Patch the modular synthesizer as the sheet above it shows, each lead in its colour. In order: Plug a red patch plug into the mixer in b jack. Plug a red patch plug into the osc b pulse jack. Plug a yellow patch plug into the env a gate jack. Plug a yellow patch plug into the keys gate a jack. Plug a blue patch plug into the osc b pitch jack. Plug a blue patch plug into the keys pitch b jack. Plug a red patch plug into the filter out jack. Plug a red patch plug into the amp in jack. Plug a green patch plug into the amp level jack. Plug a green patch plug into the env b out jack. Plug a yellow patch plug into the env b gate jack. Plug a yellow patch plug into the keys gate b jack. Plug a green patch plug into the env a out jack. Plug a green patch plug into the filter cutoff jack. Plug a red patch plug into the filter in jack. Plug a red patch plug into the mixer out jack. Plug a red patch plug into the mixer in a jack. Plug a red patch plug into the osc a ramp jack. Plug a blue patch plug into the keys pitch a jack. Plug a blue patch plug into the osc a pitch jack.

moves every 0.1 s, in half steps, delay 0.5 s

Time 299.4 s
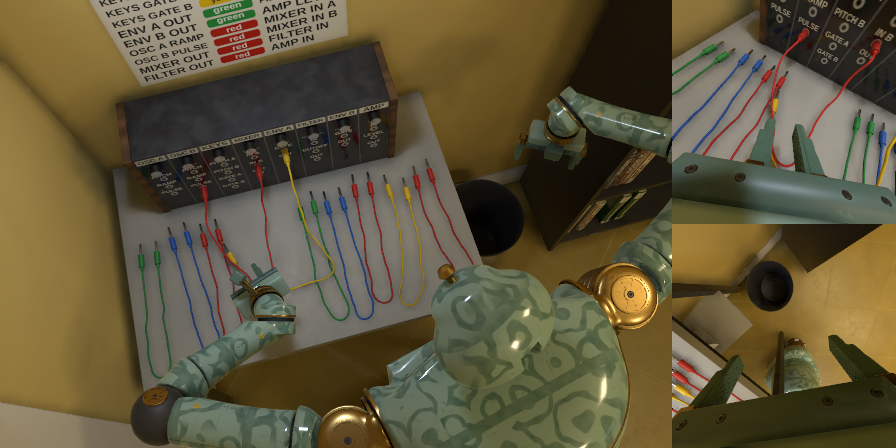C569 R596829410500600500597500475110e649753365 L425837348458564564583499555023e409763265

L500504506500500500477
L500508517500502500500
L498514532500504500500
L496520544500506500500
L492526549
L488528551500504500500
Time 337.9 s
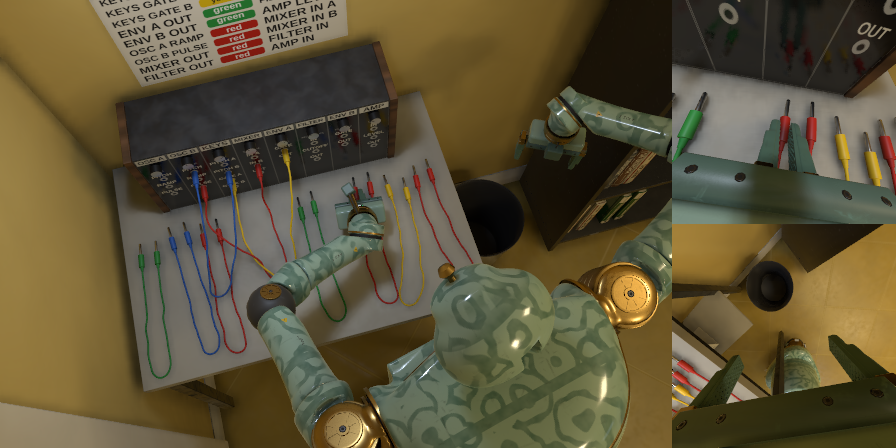C569 R596830410500600500597500475110e649753365 L488853402489564576599500515012e445786313

L468410500500496500500
L451416523500494500500
L440426535500492500500
L438448540500492500500
L440476542501492502500
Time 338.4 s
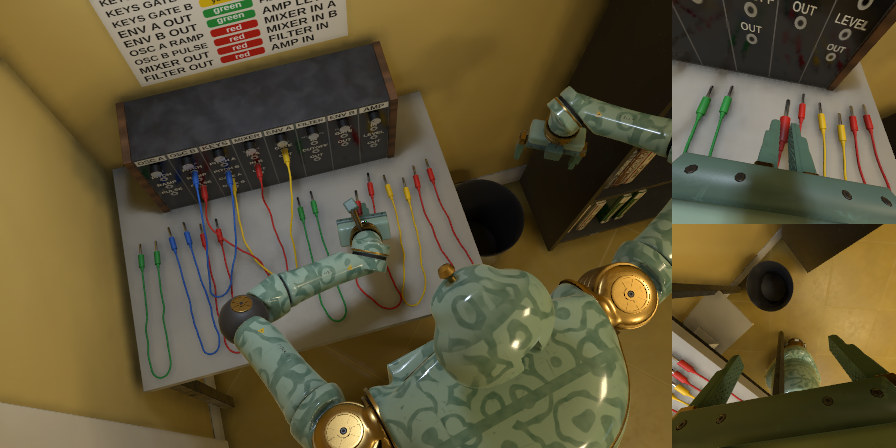C569 R596830410500600500597500475110e649753365 L489835387489564576599500515012e434778308

L455510536
L470536529500496500500
L484554522
L492560520e518526509
L497556516
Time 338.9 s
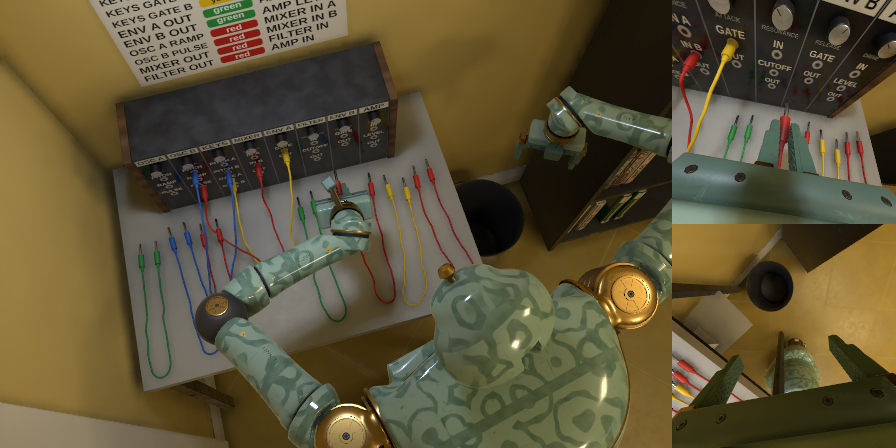C569 R596830410500600500597500475110e649753365 L476818394484564575598500521012e429768306

L498550513
L499538509
L498524505
hold
L500502500
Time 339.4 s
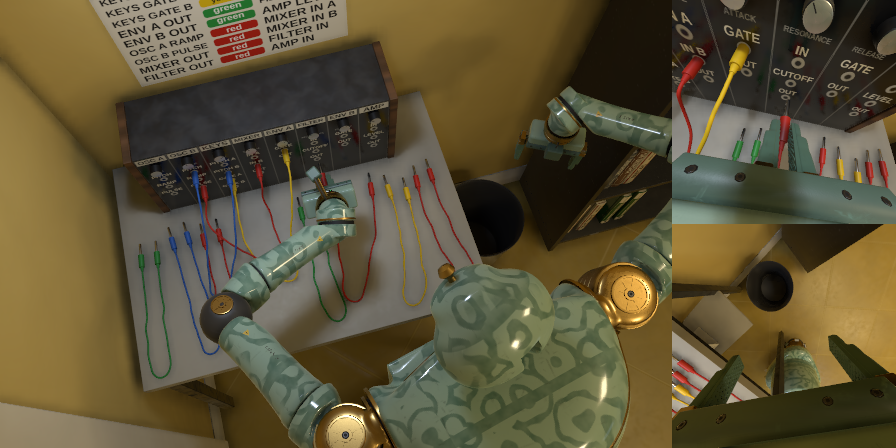C569 R596829410500600500597500475110e649753365 L470829401482564574597500523012e433773308

hold
hold
L499498503
L496498508
L495500516
